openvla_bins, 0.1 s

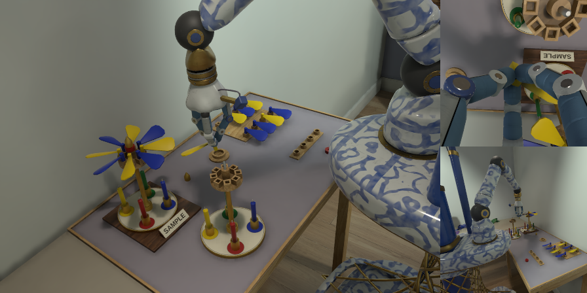R -14 -20 916, 14 79 60, -91 34 -24, 2, tips 0 -6 146, 9 5 147, -10 4 147. Base. Camera 761, -10 -80 -59

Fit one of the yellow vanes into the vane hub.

127 138 114 131 144 139 0 128 128 128 128 128 128 128 128 128 128 128 128
